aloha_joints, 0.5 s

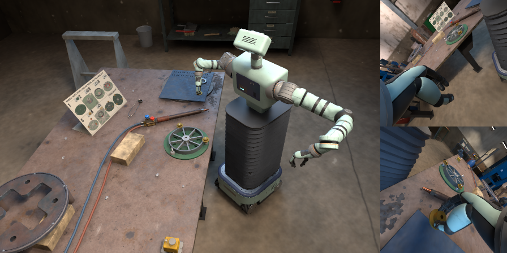R joints -45 23 53 130 123 -103 -30, 122 -445 101, 0 0 -100, 80 59 0, 19, tips 12 24 104, 19 55 105, 5 57 105. L joints -33 74 51 102 145 -99 -26, 298 519 243, 0 0 -100, -64 77 0, 19, tips 13 -24 104, 18 -56 106, 3 -55 105. Torso joints 230. Base. Camera 1232 957 1361, -43 -61 -67, -78 63 -7
[-0.571, 1.299, 0.886, 1.780, 2.535, -1.727, -0.461, 0.23, 0.013, -0.024, 0.104, 0.018, -0.056, 0.106, 0.003, -0.055, 0.105, -0.779, 0.401, 0.928, 2.268, 2.138, -1.805, -0.531, 0.24, 0.012, 0.024, 0.104, 0.019, 0.055, 0.105, 0.005, 0.057, 0.105, 0.230, 0.000, 0.000, 0.000]

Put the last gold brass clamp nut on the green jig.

[-0.571, 1.298, 0.886, 1.779, 2.534, -1.727, -0.462, 0.24, 0.013, -0.024, 0.104, 0.018, -0.056, 0.106, 0.004, -0.055, 0.105, -0.511, 0.622, 0.708, 2.285, 1.990, -1.767, -0.264, 0.05, 0.015, 0.052, 0.092, 0.018, 0.043, 0.101, 0.005, 0.041, 0.098, 0.230, 0.000, 0.000, 0.000]
